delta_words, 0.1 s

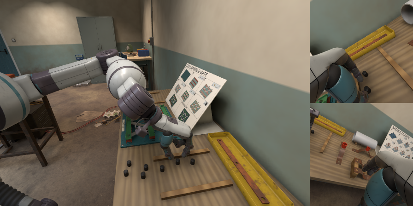R -190 252 58, 0 100 0, 99 0 -17, 119, tips 21 -14 152, 30 130 154, 6 130 155. L 72 385 371, 7 100 1, -98 7 -17, 13, tips 21 -34 153, 23 -82 155, 9 -54 93. Camera 424, -1 43 90, 100 2 0

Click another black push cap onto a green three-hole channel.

R right 0 tipaway 0 L right 1 down 9 near 1 cw 1 close 2t500498500i500501500m500500500
